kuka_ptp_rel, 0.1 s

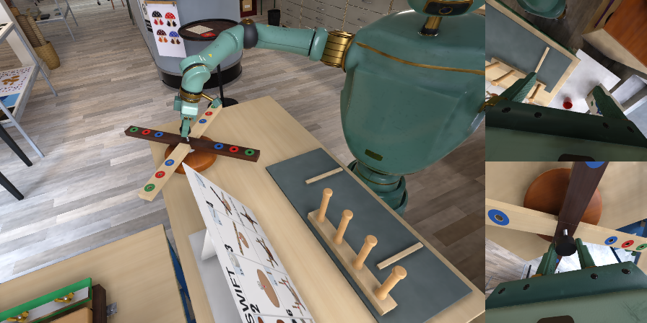R joints 119 63 -110 84 -125 88 -150, 596 -480 121, 28 -19 -94, 55 83 -1, 36. L joints 147 65 -108 112 164 -131 95, 421 326 278, 0 0 -100, 0 100 0, 110. Torso joints 241. Base. Camera 918 186 625, -48 -55 -69, -72 69 -5

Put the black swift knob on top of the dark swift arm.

R: PTP_REL {A1 -0.26, A2 -0.03, A3 0.03, A4 0.15, A5 -0.05, A6 -0.23, A7 0.35}
R: GRIP(26.0)
